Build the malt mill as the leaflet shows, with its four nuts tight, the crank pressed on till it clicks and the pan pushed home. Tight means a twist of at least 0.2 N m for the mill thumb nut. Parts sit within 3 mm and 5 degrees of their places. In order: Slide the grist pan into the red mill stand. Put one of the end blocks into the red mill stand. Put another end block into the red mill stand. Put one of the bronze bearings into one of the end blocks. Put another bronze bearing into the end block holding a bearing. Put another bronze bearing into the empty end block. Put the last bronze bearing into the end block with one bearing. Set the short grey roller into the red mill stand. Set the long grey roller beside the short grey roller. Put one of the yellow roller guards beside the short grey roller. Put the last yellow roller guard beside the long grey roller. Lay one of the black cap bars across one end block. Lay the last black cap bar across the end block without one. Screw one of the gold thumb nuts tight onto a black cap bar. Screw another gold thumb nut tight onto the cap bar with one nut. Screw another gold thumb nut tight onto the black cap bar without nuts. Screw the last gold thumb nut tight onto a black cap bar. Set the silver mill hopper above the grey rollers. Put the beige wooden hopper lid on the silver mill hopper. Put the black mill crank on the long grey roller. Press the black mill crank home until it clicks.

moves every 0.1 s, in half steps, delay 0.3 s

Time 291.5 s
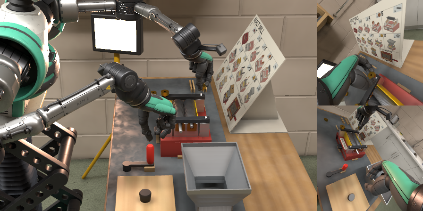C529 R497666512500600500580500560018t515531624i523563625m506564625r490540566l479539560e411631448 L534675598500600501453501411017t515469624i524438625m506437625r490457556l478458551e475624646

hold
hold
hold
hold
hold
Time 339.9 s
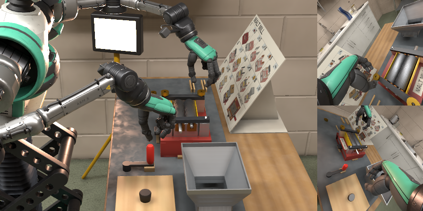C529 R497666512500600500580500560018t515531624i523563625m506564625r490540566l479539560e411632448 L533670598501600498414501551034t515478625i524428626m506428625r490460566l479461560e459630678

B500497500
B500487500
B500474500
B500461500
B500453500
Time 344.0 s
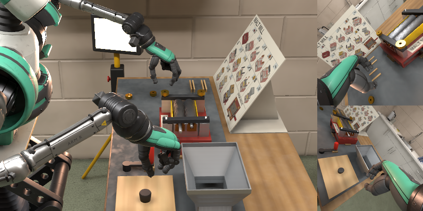C529 R498666476500600500580500560018t515531624i523563625m506564625r490540566l479539560e413632411 L503687632500600499401500510040t515481625i524425626m506425625r490460566l479461560e402623668

L481536539
L493522516
L498510504
hold
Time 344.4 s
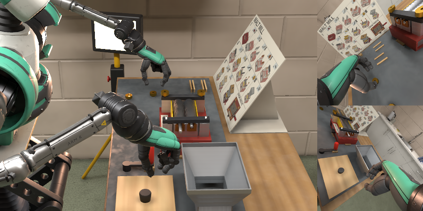C529 R498666476500600500580500560018t515531624i523563625m506564625r490540566l479539560e413632411 L495697649500600500400500498040t515481625i524425626m506425625r490460566l479461560e393621667

hold
hold
L500504502
L500512502
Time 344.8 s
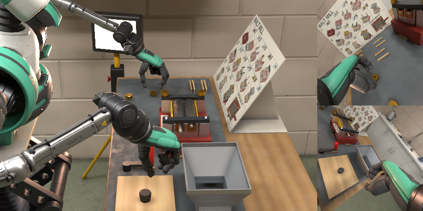C529 R498666476500600500580500560018t515531624i523563625m506564625r490540566l479539560e413632411 L494700651500600500400500497040t515481625i524425626m506425625r490460566l479461560e393621667

L498522504
L498530504500498500500
L498530502
L498526500
L500518500
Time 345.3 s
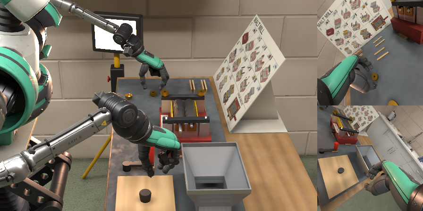C529 R498666476500600500580500560018t515531624i523563625m506564625r490540566l479539560e413632411 L494703651500600500400500497040t515481625i524425626m506425625r490460566l479461560e394621667

L500510500
L500504500
hold
hold
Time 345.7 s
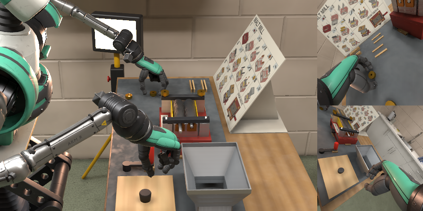C529 R498666476500600500580500560018t515531624i523563625m506564625r490540566l479539560e413632411 L494708652500600500400500496040t515481625i524425626m506425625r490460566l479461560e396622667

Lt500496500i500503500m500502500
Lt500494500i500506500m500505500
Lt500494500
Lt500495500i500506500m500505500
Lt500495500i500506500m500505500
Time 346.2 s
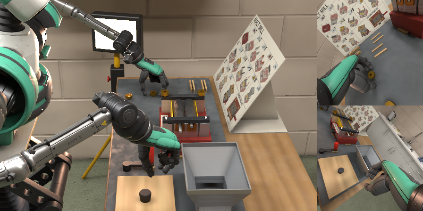C529 R498666476500600500580500560018t515531624i523563625m506564625r490540566l479539560e413632411 L494709652500600500400500496039t515480625i524426626m506426625r490460566l479461560e396622667

Lt500495500i500506500
Lt500495500i500506500m500505500
Lt500500499i500501500m500505500
Lt500498499i500502499m500501500
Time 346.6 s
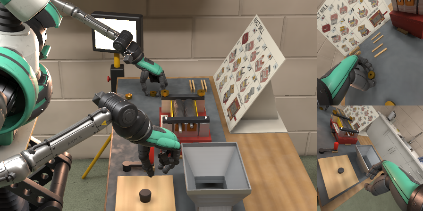C529 R498666476500600500580500560018t515531624i523563625m506564625r490540566l479539560e413632411 L494709652500600500400500496024t515473625i524434626m506432625r490460566l479461560e396622667

Lt501490497i499505498m500502498r500500499l500499499
Lt501483496i499508498m500504498r500500497l501500497
Lm500505498l501499497
Li498508498m500506498r500500497
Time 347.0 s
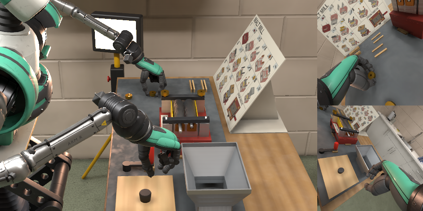C529 R498666476500600500580500560018t515531624i523563625m506564625r490540566l479539560e413632411 L494709652500600500400500496020t515472624i524437626m506436626r490460566l479461560e396622667

Li498509497m500507497r500500497l501499497
Lr500500497
Lt502485495r500500497l500500498
Lr500500497l500500498
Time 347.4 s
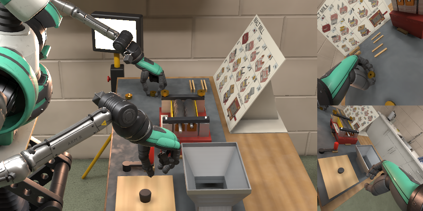C529 R498666476500600500580500560018t515531624i523563625m506564625r490540566l479539560e413632411 L494709652500600500400500496017t515469624i524437626m506435625r490460563l479460557e396622667

Lt502484495l500500498
L500498500m500507497r500499498l500499498
L500492500t502483495i498509497
L500482496m500508497l500499499
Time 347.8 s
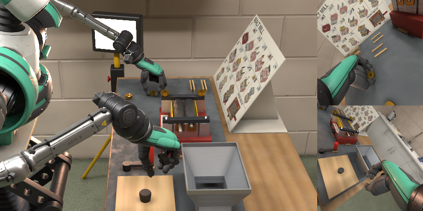C529 R498666476500600500580500560018t515531624i523563625m506564625r490540566l479539560e413632411 L494709652500600500400500496017t515469624i524438625m506435625r490460559l479460554e396622667

L503462484t502483494i498510497r499499499l500499499
L506446466500498500500
L508434446500490500500t502482494r499499499
L511432429500484500500r500498499
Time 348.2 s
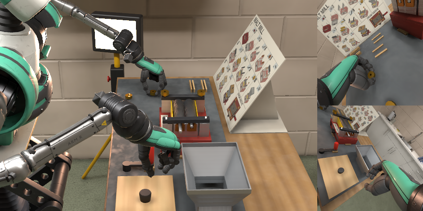C529 R498666476500600500580500560018t515531624i523563625m506564625r490540566l479539560e413632411 L494707652500600500400500496017t515469624i524438625m506436625r491459557l479459552e396622667

L514432419500478500500t502481494m499509497
L514436415500476500500
L514438413500474502500
L514440411500476502500
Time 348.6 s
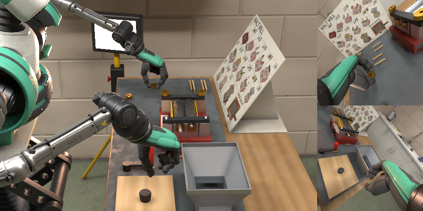C529 R498666476500600500580500560018t515531624i523563625m506564625r490540566l479539560e413632411 L495695642500600500401500490017t515469624i524438626m506436625r490458556l478458551e395621667

L516442409500476502500
L516444409502476500500
L514446407502476500500e617512484
L515450405500476500500
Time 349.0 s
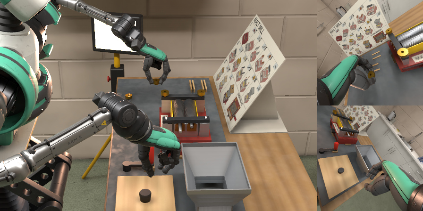C529 R498666476500600500580500560018t515531624i523563625m506564625r490540566l479539560e413632411 L498682624500600500404500472016t515468624i524438626m505436625r490457556l478458551e405624668

L517454403500476502500
L517458401500476502500
L515464399502474502500e631494425
L515472397502472502500e622474414
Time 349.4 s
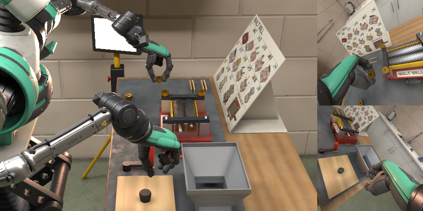C529 R498666476500600500580500560018t515531624i523563625m506564625r490540566l479539560e413632411 L500671605501600500410501456016t515468624i524438626m505436625r490457556l478458551e428627664

L515486395500470500500e609454403
L515504399500468500500e593446398
L514524407500468500500e575448397
L513542421500472500500e557456404
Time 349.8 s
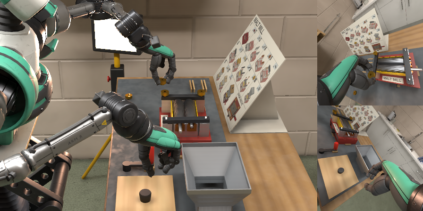C529 R498666476500600500580500560018t515531624i523563625m506564625r490540566l479539560e413631411 L503664584500600500420500440016t515468624i524438626m505436625r490457556l478458551e454625649

L510550445500482500500t501482494i498511496e535470430
L504548468500490500500e519482457
L501532488e507488480
L500516496e503490490
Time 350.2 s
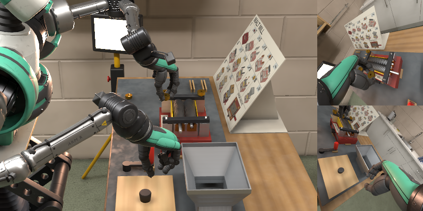C529 R498666476500600500580500560018t515531624i523563625m506564625r490540566l479539560e413632411 L505668565500600500435500424016t515468624i524438626m505436625r490457556l478458551e469615628

L500504500e498490502
hold
hold
hold
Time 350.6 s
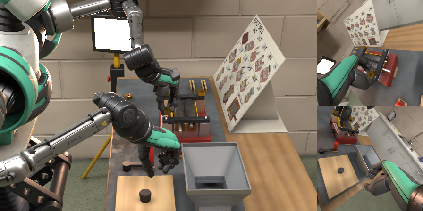C529 R498666476500600500580500560018t515531624i523563625m506564625r490540566l479539560e413631411 L506675560500600500439500421016t515468624i524438625m505436625r490457556l478458551e472612621

hold
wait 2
L498500498500500496500
L496502498502500494500e501484492
L496506498e501480488
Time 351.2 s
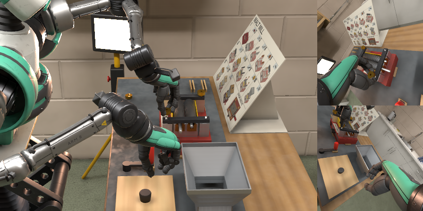C529 R498666476500600500580500560018t515531624i523563625m506564625r490540566l479539560e413631411 L506675560500600500439500421016t515468624i524438625m505436625r490457556l478458551e471611621

L498508500e501486490
L500508500e500494496
L500506500
L500502500
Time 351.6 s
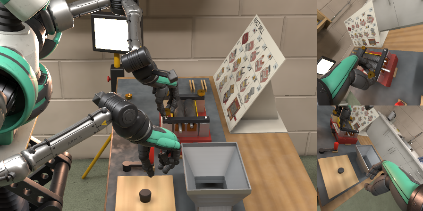C529 R498666476500600500580500560018t515531624i523563625m506564625r490540566l479539560e413631411 L505676560502600501438502421016t515468624i524438625m505436625r490457556l478458551e472609620

hold
L498502500
hold
L498502498
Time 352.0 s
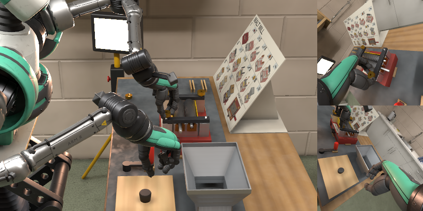C529 R498666476500600500580500560018t515531624i523563625m506564625r490540566l479539560e413632411 L505677560502600501439502421016t515468624i524438625m505436625r490457556l478458551e472608619

L500502498
L500504500
hold
L498502500
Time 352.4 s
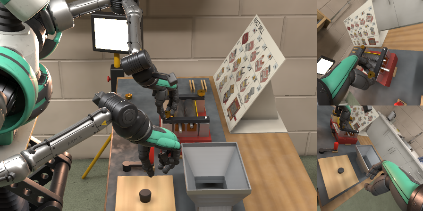C529 R498666476500600500580500560018t515531624i523563625m506564625r490540566l479539560e413632411 L505678560503600501439502421016t515468624i524438625m505436625r490457556l478458551e472609619

hold
Lt500483495m501510496
hold
hold
L498502500500524500500t501480493i498512496
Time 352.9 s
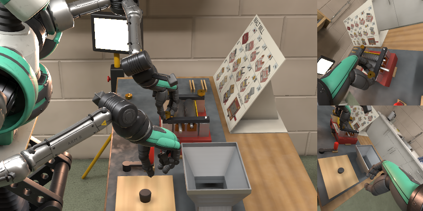C529 R498666476500600500580500560018t515531624i523563625m506564625r490540566l479539560e413632411 L505678560503600501439502421016t515468624i524438625m505435625r490457556l478458551e472609619

L498502498500552500500
L498502500498584500500m500511495e464488564
L496502500498608502500t502480493
L496500502498622502500e427498603
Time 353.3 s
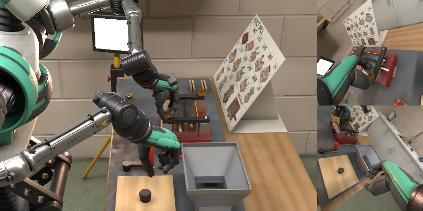C529 R498666476500600500580500560018t515531624i523563625m506564625r490540566l479539560e413632411 L505678560503600501435502424016t514468624i524438625m506435625r490457556l478458551e471609621

L494500502498624500500
L494500502498616498500e424512581
Re500500500 L496500502498604498500t504480493e438500556
L496500500498594500500
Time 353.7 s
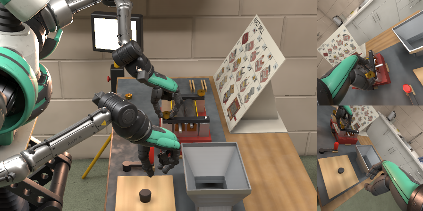C529 R498666476500600500580500560018t515531624i523563625m506564625r490540566l479539560e413632411 L505679560501600499401501484016t513468624i524439625m506435625r490457556l478458551e462607637

L496500500498584500500
L498500500498576500500
L498500500498574500500
L498498500498576500500e505554508
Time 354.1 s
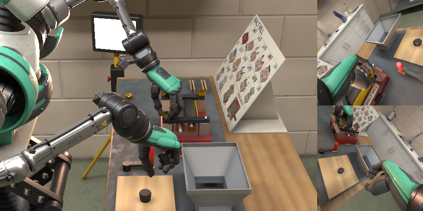C529 R498666476500600500580500560018t515531624i523563625m506564625r490540566l479539560e413632411 L505679561501600499417501555016t514468624i524439625m506435625r490457556l478458551e450608650

L498498500498580498500e516578501
L498500500498586500500t505479492e529576486
L500500500500600500500
L500500500500614498500
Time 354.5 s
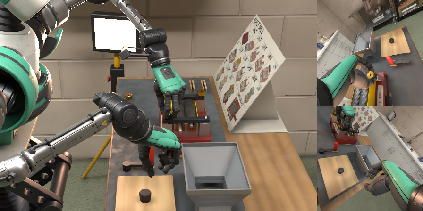C529 R498666476500600500580500560018t515531624i523563625m506564625r490540566l479539560e413632411 L505679561500600499456501590016t514468624i524439625m506435625r490457556l478458551e449613651

L498498498500622498500e573520425
L498498498500626498500
L498498498500626500500e569498402
L498498500500620500500t501483495i498508498m500507498e559486404
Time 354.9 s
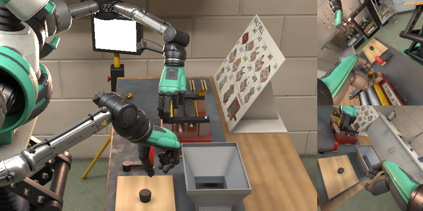C529 R498666476500600500580500560018t515531624i523563625m506564625r490540566l479539560e413632411 L505679561500600499524501597016t515469624i524439625m506436624r490457556l478458551e458625645

L498498500502600498500t500494498i499503499m500502499
L498498500502574498500t499500500i500499500m500499500
L500498500502542498500t499501500i500499500m500498500
Lt498500500i500498500m500497500
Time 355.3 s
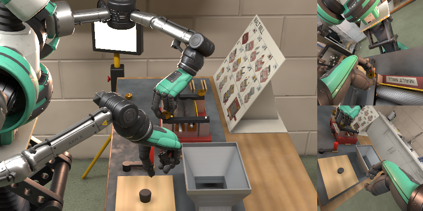C529 R498666476500600500580500560018t515531624i523563625m506564625r490540566l479539560e413632411 L505679561499600498589502545016t517470624i524439625m506437624r490457556l478458551e470625627

Lt498501499i500497500m500497500
Lt498504499i500494500m500495500r500501501l500501501
Lt498504500i500494500r500501502
Lm500498501r500502506l501502505
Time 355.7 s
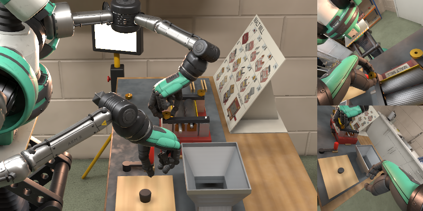C529 R498666476500600500580500560018t515531624i523563625m506564625r490540566l479539560e413632411 L505678561499600498599501511021t518473625i524437625m506435624r490457556l478458551e474625619

L500500500500488500500t499501500r500501504l500501504
L498500500500466498500e488494527
L498500500500436498500r500502503l501501503
L498498500498404500500r500502503
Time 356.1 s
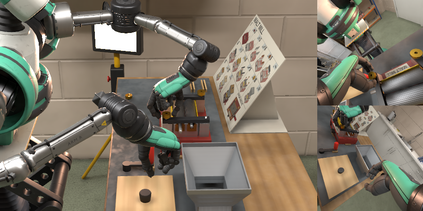C529 R498666476500600500580500560018t515531624i523563625m506564625r490540566l479539560e413632411 L505678561500600499599500512031t515477624i524431625m507430625r490459558l478460553e474624619

L500498502498384502500m500499500r500501503l501501503e446500591
L500498502498376502500r500500502
L500498502498374502500e428486589
L498500500498372502500r500499501l500499501
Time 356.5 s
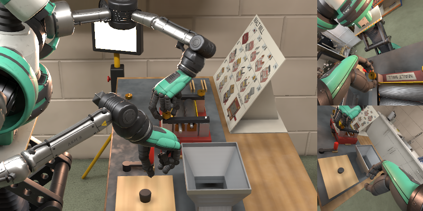C529 R498666476500600500580500560018t515531624i523563625m506564625r490540566l479539560e413632411 L505679560501600499586500551031t515476624i524431625m507431625r490461563l479461557e470625628

L498498500498380500500r500499501e432468563
L498498500498398500500
L498496500498410500500e462458525
L500498498498416500500
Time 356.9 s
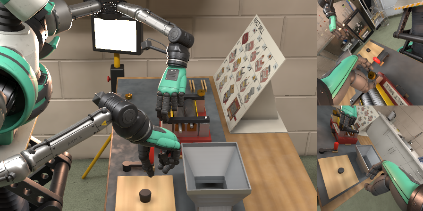C529 R498666476500600500580500560018t515531624i523563625m506564625r490540566l479539560e413632411 L505679561500600500516500599031t515476624i524431625m507430625r490461565l479461559e457622646

L498498498498420500500e488482505
L498500498500420500500e500516502
L498500500500414502500e510544499
L500500500500400502500e531544480
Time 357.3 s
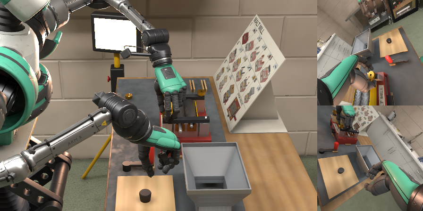C529 R498666476500600500580500560018t515531624i523563625m506564625r490540566l479539560e413632411 L505679561500600499451501587031t515476624i524431625m507430625r490460566l479461560e449614652

L502500500500386500500
L502498498502378500500
L502498498502374502500t500497500i500503500m500504500e584502414
L502500500502374502500t500496500i500505500m500505500
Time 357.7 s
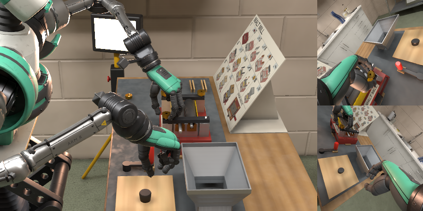C529 R498666476500600500580500560018t515531624i523563625m506564625r490540566l479539560e413632411 L505679561499600498409500542031t515476624i524431625m507430625r490460566l479461560e451620651

L500500500504382502500m500505500e569492400
L498500500504404502500t500497500i500505500m500505500e550468413
L498496500504432502500t500497500i500505500m500505500e530454436
L498498500502464502500i500505500m500501500
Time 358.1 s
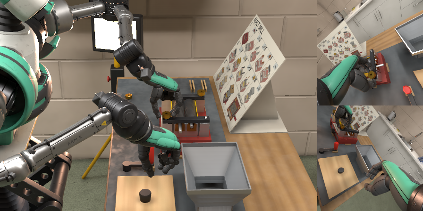C529 R498666476500600500580500560018t515531624i523563625m506564625r490540566l479539560e413632411 L505678561501600497409499458026t515474624i524433625m507433625r490460566l479461560e465622635

Lt500497499i499502499m500503498
Lt501489497i499506498m499508497r500500498l500500498
L496498500502508500500t502481494i498510496m499512495r500500497e498486502
L498498500502530500500t502480493i498511496m499512495r500500497l501500497e489476517
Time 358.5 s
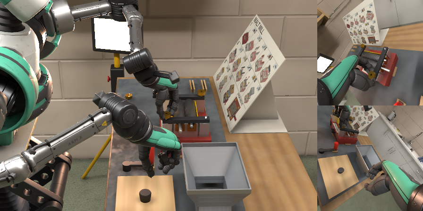C529 R498666476500600500580500560018t515531624i523563625m506564625r490540566l479539560e413632411 L505678561501600498441499419020t515472624i524437626m507436626r490460566l479461560e472616623

L498498500500558500500t501480493i498511496m499512495r500500497
L496498502500590500500r500500497l501499498
L496500502500612500500m500512495r500500497l500500498
L496498502500624498500r500500497l500500498
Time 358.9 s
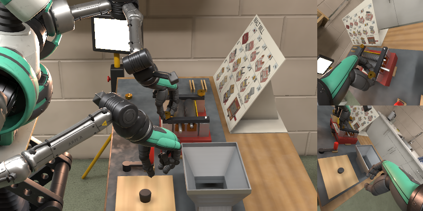C529 R498666476500600500580500560018t515531624i523563625m506564625r490540566l479539560e413632411 L505679561501600499436500423017t516470623i524438625m506437625r490460563l479461557e471614623

L496498500498624498500e419508593
L496498500498618498500r500499497l500499498
L496498500498610498500
L498500500498598498500
